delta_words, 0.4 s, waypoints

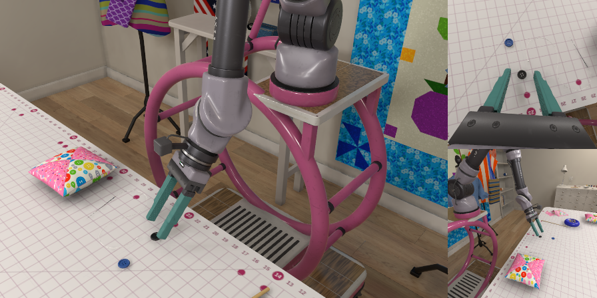R -126 550 616, -50 82 -27, -48 0 88, 46. Camera 582, 0 53 85, 100 0 0

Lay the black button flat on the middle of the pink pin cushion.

R left 6 down 16 near 3 tipright 1 close 9
